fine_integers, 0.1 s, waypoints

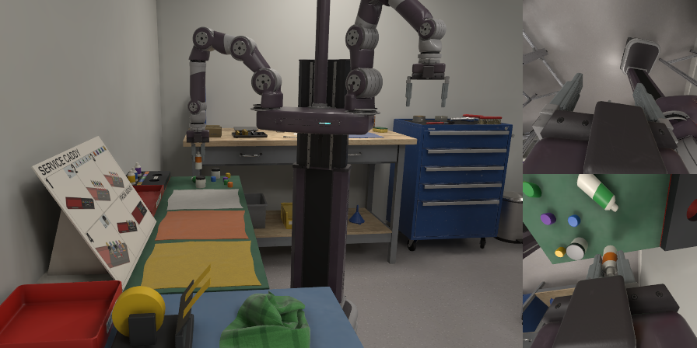R 88 -489 86, 0 0 -100, 46 -89 0, 27. L 201 403 355, 0 1 -100, -1 -100 -1, 94. Base. Camera 1664 392 431, -91 -34 -22, -35 94 1
8776,-48942,8604,30512,7422,46,2693,20105,40281,35497,-31341,139,36,9400,0,0,0

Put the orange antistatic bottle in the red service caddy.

9154,-49603,11437,30500,7478,11,2206,20082,40302,35489,-31406,1,3,9400,-30,-60,10
